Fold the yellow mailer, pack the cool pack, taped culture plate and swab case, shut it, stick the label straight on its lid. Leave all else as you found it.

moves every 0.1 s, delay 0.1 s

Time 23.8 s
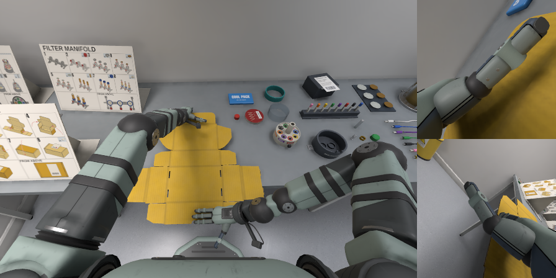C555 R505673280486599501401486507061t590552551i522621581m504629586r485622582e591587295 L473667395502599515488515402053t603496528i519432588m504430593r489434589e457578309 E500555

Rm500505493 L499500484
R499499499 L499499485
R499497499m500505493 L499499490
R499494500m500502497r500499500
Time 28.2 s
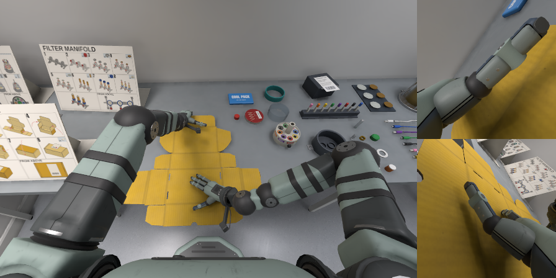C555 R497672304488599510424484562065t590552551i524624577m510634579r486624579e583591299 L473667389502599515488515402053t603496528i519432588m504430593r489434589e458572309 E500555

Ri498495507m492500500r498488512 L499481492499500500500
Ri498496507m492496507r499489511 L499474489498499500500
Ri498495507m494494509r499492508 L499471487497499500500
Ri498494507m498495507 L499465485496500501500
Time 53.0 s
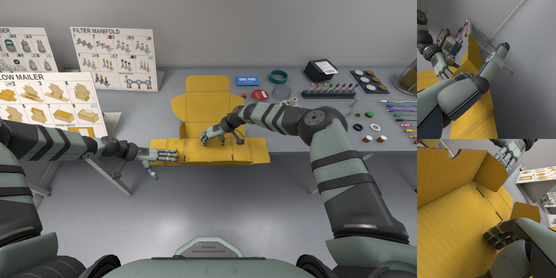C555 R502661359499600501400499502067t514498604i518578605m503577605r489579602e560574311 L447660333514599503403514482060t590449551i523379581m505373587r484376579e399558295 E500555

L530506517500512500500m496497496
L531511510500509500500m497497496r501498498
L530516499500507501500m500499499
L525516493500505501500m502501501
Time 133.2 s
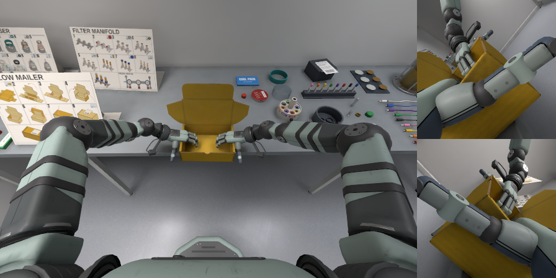C555 R516662355471596506406471515068t600496539i517577605m504577605r490577602e581579304 L474663356529596505405529492067t600503538i518423605m503423605r490423602e420577308 E500555

L497517497
R500507498
hold
L497516497
R500505498 L497510497
R500503500 L497505498
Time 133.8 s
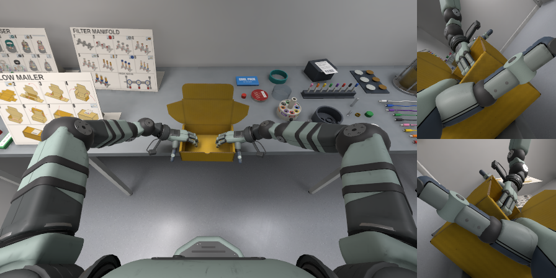C555 R516662355471596505406471515068t600496539i517577605m504577605r490577602e581580305 L474663356529596505405529492067t600503538i518423605m503423605r490423602e420578308 E500555

R500503508 L498504507
R500503518500499500500 L498504517498499499500
R500503525 L499504523499498499500
R500503528499498500500 L499504525
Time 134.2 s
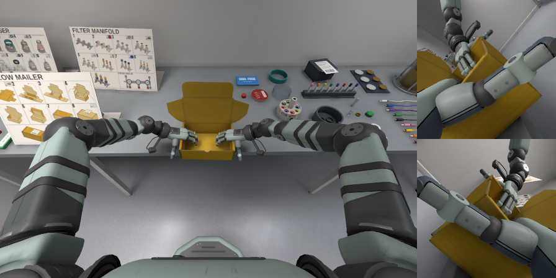C555 R516662358471596505405471514068t600496539i517577605m504577605r490577602e579580305 L474663359529596504405529491067t600503538i518423605m503423605r490423602e421579308 E500555

R501503527 L500504524
R501503524 L499504521498498499500
R500503514 L499504512
L499504504499499500500
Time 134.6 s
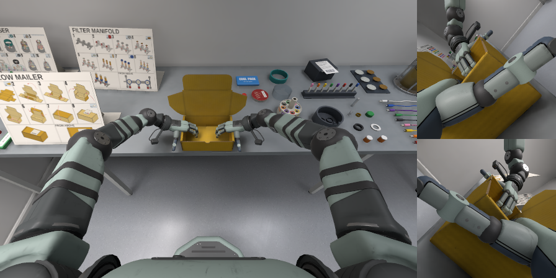C555 R517662368471596504405471512068t600496539i517577605m504577605r490577602e570588306 L474663369529596505405529490067t600503538i518423605m503423605r490423602e427590307 E500555

hold
hold
R502492499t495496514i500508500m499508501r500508500 L500494497t495504514i500492500m500492500r500492500
R503480498t478490538i500509500m499512501r500509500 L500482496t478510538i500491500m500488500r500488500
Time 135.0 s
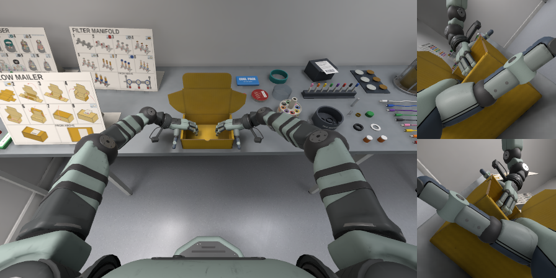C555 R516662370471596505405471513068t600496539i517577605m504577605r490577602e568589307 L474663370529596505405529489067t600503538i518423605m503423605r490423602e428592307 E500555

R505467497500501500500t454489552i500508499m500511500r500510500 L498469495499499501500t454512553i500492500m500489500r500491500
R507459494500503498500t431495548i500505499r500506500 L495459492499497502500t431505549i500495499r500494500
R509454492500506497500t433502529 L492454490499495503500t433497529i500497499e482445497
R510454491499508497500t456505512m500501500 L489455490499492503500
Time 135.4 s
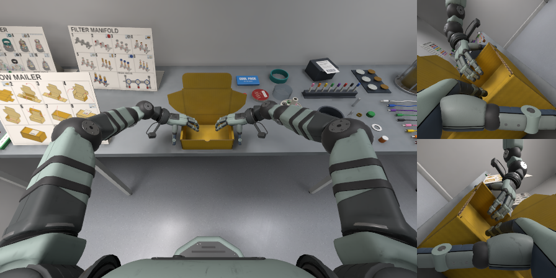C555 R518651368473596504405472515081t557484591i517587605m504589605r490589603e575576305 L473652368527596504405528487081t557516591i518413605m503411605r490412602e423576307 E500555

R511462491499510497500i500501500 L488462491499490503500
R512471492498512497500e520472486 L487471492499488504500
R514480492498515496500e520480486 L486479492498485504500
R515484491498517496500e518482486 L485484491498483503500
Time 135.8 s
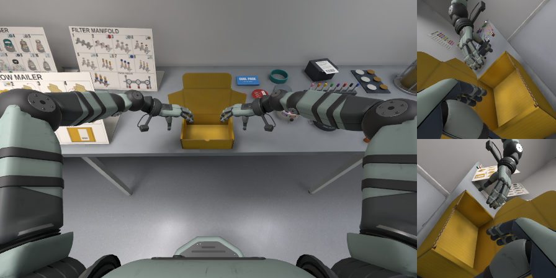C555 R523635366478597507407477529081t513489603i517589604m504590605r490590603e585560301 L468636365522597506406523473081t513511603i518411604m503411605r490410602e416555303 E500555

R515486490498518496500 L485486490498482503500
R515486490498517497500 L484487490499482504500
R515487490498518497500 L484487490499482504500
R514488491499516497500 L486488491499484503500
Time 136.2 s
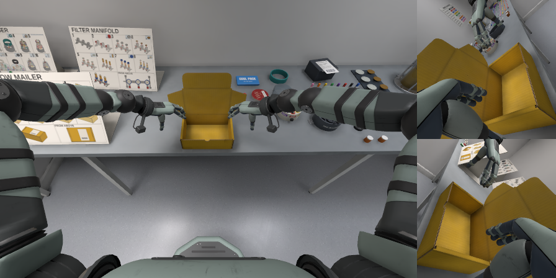C555 R530629362485598509416482551081t513489603i517588605m504590605r490590603e592552294 L462630362515598509415517450081t513511603i518411604m503411605r490410602e411542297 E500555

R509492495499510497500 L491492494499489502500
hold
R500500499500501500500
hold
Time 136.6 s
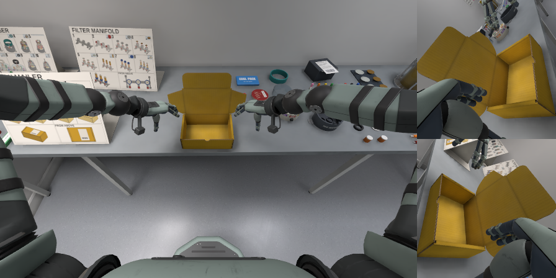C555 R534626361489599509425486564081t513489603i517588605m504590605r490590603e595548291 L458627360511599510424514437081t513510603i518411604m503411605r490410602e410536293 E500555

R500500499500500500500
L500499498
hold
hold
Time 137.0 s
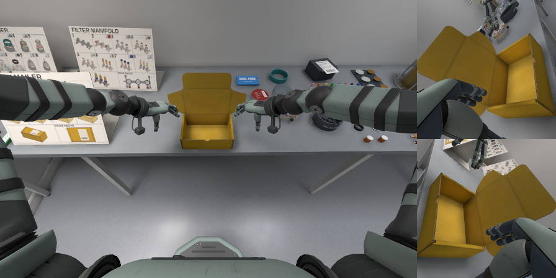C555 R534626360489599509425486564081t513489603i517588605m504590605r490590603e595548290 L458627360511599509424514437081t513510603i518411604m503411605r490410602e410536293 E500555

Rt500498499i500505498m500501499r500501499
Rt500491496i500512494m500507496r500504498
Rt500485491i500518489m500513492r500509495
Rt498483488i500516488m500514490r500516490
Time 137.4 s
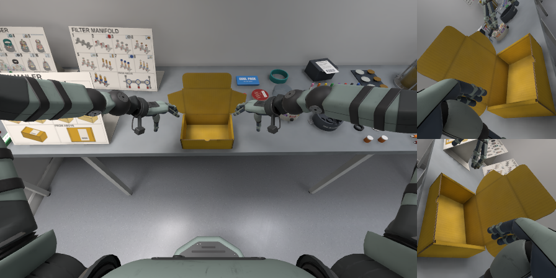C555 R534626360489599509425486564081t513484601i517595602m504594603r490592601e595548290 L458627360511599509424514437081t513510603i518411604m503411605r490410602e410536293 E500555

Rt499488490i500513490m500514490r500516488
Ri500509492m500510493
Rt501497497i500503496r500506494
Rm500502498
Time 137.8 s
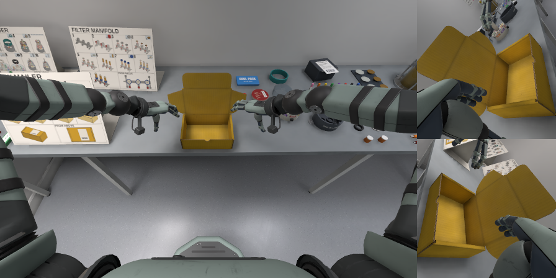C555 R534626360489599509425486564081t512470590i517611590m504610592r489609589e595548290 L458627360511599509424514437081t513510603i518411604m503411605r490410602e410536293 E500555

R503498499t500501501i500493505m500497502r500499502 L500496499
R519496499t500505504i500491507m500493505r500494505 L500477499
R537493499t500509507i500489509m500491508r500491508 L500461499
R548492498t500511508i500495504m500492506r500492506 L501467498
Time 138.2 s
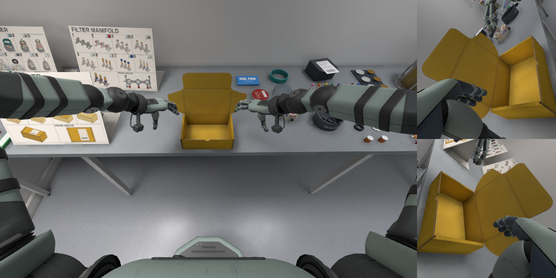C555 R539625360489599509425486564081t513472592i517603595m504606595r490607591e597548288 L458622360511599509424514437081t513510603i518411604m503411605r490410602e410534291 E500555

R550492498i500495503
R549493499t500504503i500496502m500498500r500496503
R547492500t500506502i500489504m500495501r500497502e514505486
R548492500t500495496i500499500m500498501
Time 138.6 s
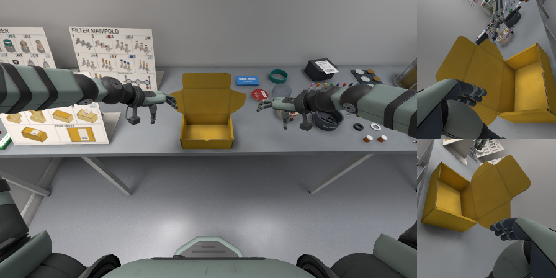C555 R559622360489599509425486564081t513481599i517597600m504600599r490600597e604548281 L458616360511599509424514437081t513510603i518411604m503411605r490410602e410530289 E500555

R543492499t500497499i500502499m500499502
R528495498t500502501i500502499m500501500
Rt500517506i500492503m500497500
Rt500501500i500502499m500500501
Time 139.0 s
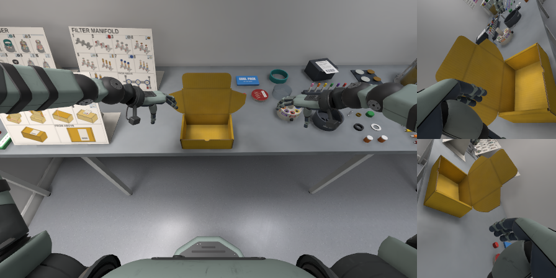C555 R574620360489599509425486564081t513482599i517595600m504598600r490598598e608549276 L458616360511599509424514437081t513510603i518411604m503411605r490410602e409530289 E500555

Rt500504501i500499500m500498501
Rt500492497i500506498m500501500
hold
L499498498
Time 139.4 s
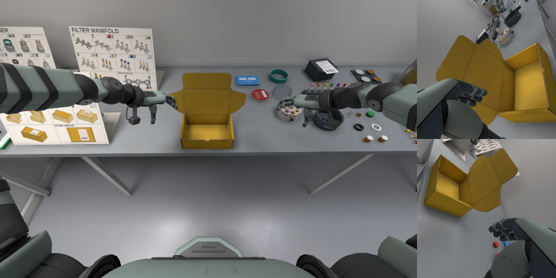C555 R574620360489599509425486564081t513485600i517596600m504597601r490598598e608549276 L458616360511599509424514437081t513510603i518411604m503411605r490410602e410530288 E500555

hold
L499499498
hold
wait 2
B502498503
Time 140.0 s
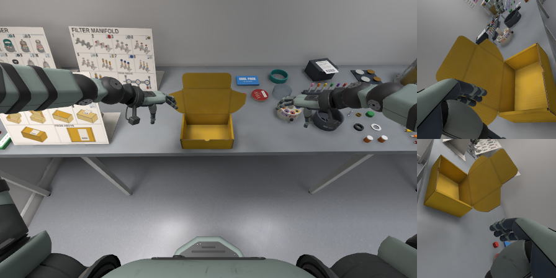C555 R574620360489599509425486564081t513481599i517597600m504597600r490598598e608549276 L458616360511599509424514437081t513510603i518411604m503411605r490410602e410530288 E500555

B509493511
R499499499 B519486524
B530479537
B539472548
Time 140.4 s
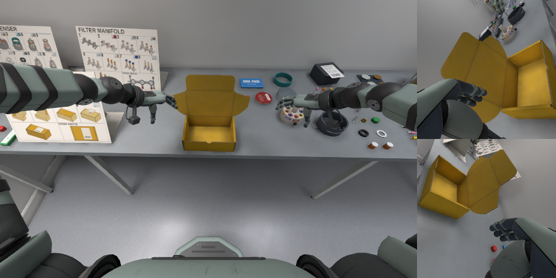C555 R574619361490599510425486564081t513481599i517597600m504597600r490598598e609549275 L458615361511599510424515437081t513510603i518411604m503411605r490410602e410530290 E500555

B546468556
B551465561
B553464564
B552465563
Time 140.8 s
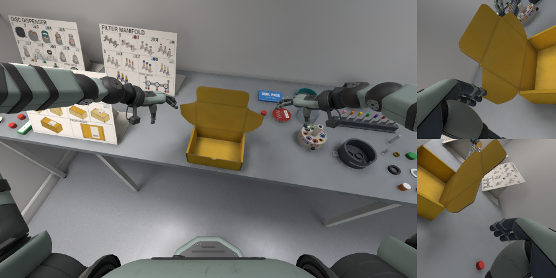C555 R573620361489599509425486564081t513481599i517597600m504597600r490598598e608549276 L457616360511599509424514437081t513510603i518411604m503411605r490410602e409530288 E500555

B550466561
B545469556
B538474548
B530480536
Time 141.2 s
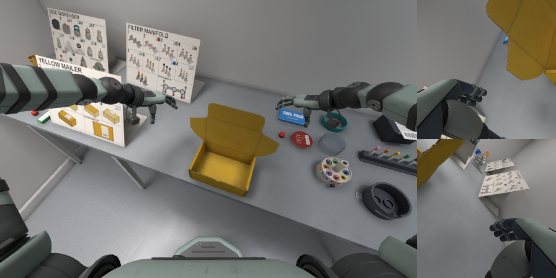C555 R573620360489599509425486564081t513481599i517597600m504597600r490598598e607549271 L457616360511599509424514437081t513510603i518411604m503411605r490410602e408530287 E500555

B520486524
B509493512
L498498497500500500500
hold
